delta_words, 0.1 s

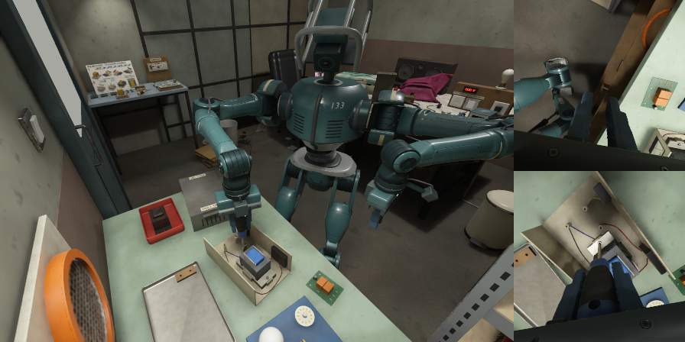R -61 501 467, 1 100 -1, 96 0 28, 31. L 314 490 464, 0 100 0, -72 0 -69, 18. Base. Camera 662, -2 56 83, 100 3 0

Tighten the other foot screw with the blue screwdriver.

R down 5 tipaway 1 cw 28 close 31 L near 1 B500500500
